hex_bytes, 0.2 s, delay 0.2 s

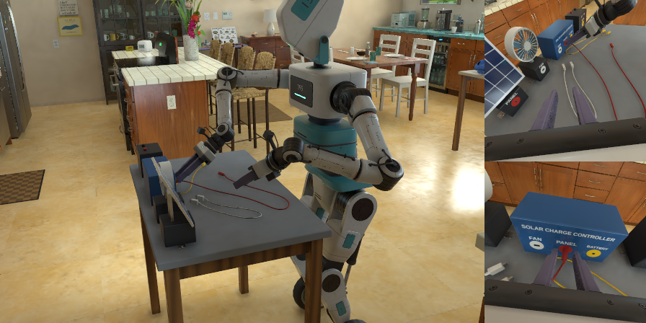R -277 677 1714, -74 62 -25, -32 0 95, 34. L -21 592 1431, -61 60 51, 64 0 77, 33. Base. Camera 736, -1 34 94, 100 3 0

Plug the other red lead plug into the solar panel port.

7F78F0617808702801BCF800800800800800800BD6800800800
